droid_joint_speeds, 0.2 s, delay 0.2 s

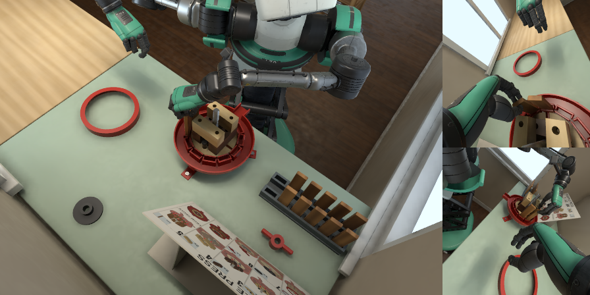R joints 128 119 -71 116 131 -105 -46, 272 -430 192, 0 0 -100, 51 86 0, 21, tips 15 28 124, 23 64 125, 6 65 126, -10 40 66, -22 39 60. L joints 125 -3 -87 68 120 -63 -20, 471 -230 179, -2 -3 -100, 0 100 -3, 9, tips 15 -35 124, 23 -59 125, 6 -59 125, -10 -43 56, -22 -42 51. Torso joints 132. Base. Camera 975 -90 895, -50 -3 -87, -16 99 6

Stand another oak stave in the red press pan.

[0.00, 0.00, 0.00, 0.00, 0.00, 0.00, 0.00, 0.78, 0.000, 0.000, 0.000, 0.000, 0.000, 0.000, 0.000, 0.000, 0.000, 0.000, 0.000, 0.000, 0.000, 0.000, 0.000, 0.00, 0.00, 0.00, 0.00, 0.00, 0.00, 0.00, 0.81, 0.000, 0.016, 0.000, 0.001, -0.020, 0.000, 0.000, -0.015, 0.000, 0.001, 0.006, 0.006, 0.000, 0.000, 0.000, 0.000, 0.000, 0.000, 0.00]
